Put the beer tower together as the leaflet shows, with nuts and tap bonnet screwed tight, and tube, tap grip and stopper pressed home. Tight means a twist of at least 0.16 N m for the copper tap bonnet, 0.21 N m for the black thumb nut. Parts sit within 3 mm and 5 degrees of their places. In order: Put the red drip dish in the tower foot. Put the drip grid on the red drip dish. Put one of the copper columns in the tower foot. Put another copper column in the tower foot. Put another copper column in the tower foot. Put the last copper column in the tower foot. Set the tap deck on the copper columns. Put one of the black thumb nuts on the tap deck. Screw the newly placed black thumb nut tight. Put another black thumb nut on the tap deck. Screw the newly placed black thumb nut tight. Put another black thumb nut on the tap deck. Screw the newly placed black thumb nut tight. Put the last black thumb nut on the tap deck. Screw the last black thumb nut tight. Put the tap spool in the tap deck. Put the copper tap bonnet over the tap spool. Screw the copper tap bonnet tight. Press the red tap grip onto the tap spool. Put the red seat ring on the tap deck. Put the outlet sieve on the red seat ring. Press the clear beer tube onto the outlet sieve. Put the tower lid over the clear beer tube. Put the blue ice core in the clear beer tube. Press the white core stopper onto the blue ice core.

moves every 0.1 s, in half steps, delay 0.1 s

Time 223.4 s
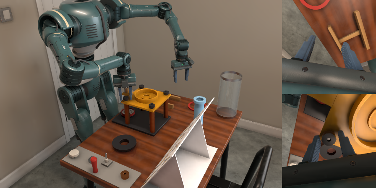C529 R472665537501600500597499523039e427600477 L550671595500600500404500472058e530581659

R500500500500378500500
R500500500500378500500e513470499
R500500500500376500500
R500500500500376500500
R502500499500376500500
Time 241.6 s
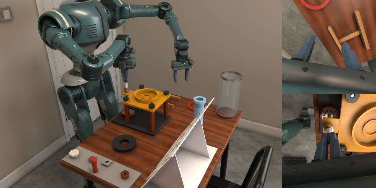C529 R471652560501600500596499472007e443603490 L550671595500600500404500472058e530581659

R500532500
R500524500
R502512499
hold
hold
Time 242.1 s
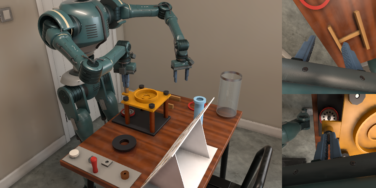C529 R471658560501600500596499472007e442606490 L550671595500600500404500472058e530581659

R500500500500500500517
hold
hold
hold
hold
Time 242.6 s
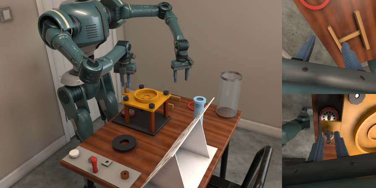C529 R471658560501600500596499472024e442606490 L550671595500600500404500472058e530581659

hold
R499476498
R499458491
R500468461
R497494428
R495516401500502500500
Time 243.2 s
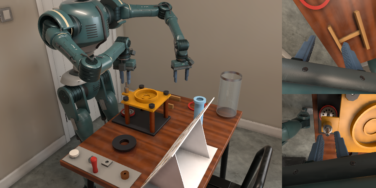C529 R471652554501600500596499472024e437601484 L550671595500600500404500472058e530581659

R495528389500506500527
R494534385500518500500
R494536385500530500500
R496536384498538501500
R495536386498540501500
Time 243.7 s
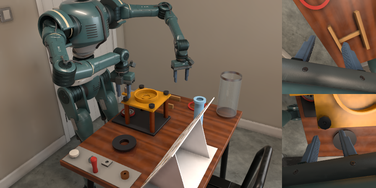C529 R470660525501600501591499458050e414599472 L550671595500600500404500472058e530581659

R497538385500540500500
R498542387500540500500
R501544388499540498500
R504546389497538499500
R505546390498538501500
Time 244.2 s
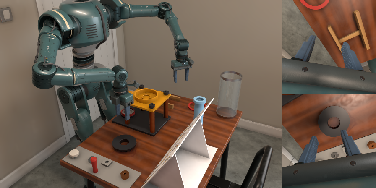C529 R470670495501600501569499428051e401599470 L550671595500600500404500472058e530581659

R505548390500540500500
R506550392500540500500
R506550392499538498500
R508552393499538498500
R508550393498538501500
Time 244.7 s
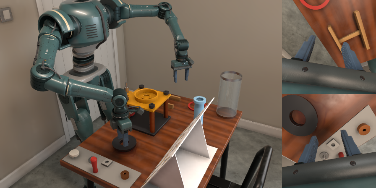C529 R472683466501600500539500408051e402603471 L550671595500600500404500472058e530581659

R508548404498536501500
R507542417499532498500
R506536443499522498500
R504530467500514500500
R505518488
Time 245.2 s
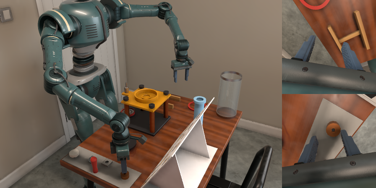C529 R474694445501600500513500401051e413609476 L550671595500600500404500472058e530581659

R502506496497502499500
hold
hold
R500508500500514500500
R500518500500528500500
